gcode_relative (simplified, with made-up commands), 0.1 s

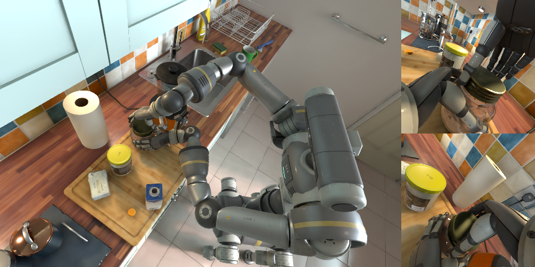R 712 -154 134, 0 0 -100, 100 -9 0, 81, tips 13 -9 104, 18 86 105, 4 86 105, -10 86 102, -24 86 87. L 709 -157 83, 80 -45 -40, -50 -87 0, 81, tips 13 19 99, 18 -94 102, 3 -93 104, -10 -91 101, -23 -87 86. Camera 590 312 820, -13 -58 -81, -97 -8 21

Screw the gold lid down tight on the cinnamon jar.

T1 G91 G1 X-0.3 Y-1.1 Z-0.8 A0.0 B0.0 C0.0 S77.9
T1 M100 (thumb) 0.0 2.8 -0.4
T1 M100 (ring) 0.0 -3.8 0.4
T2 G91 G1 X0.0 Y-0.1 Z0.0
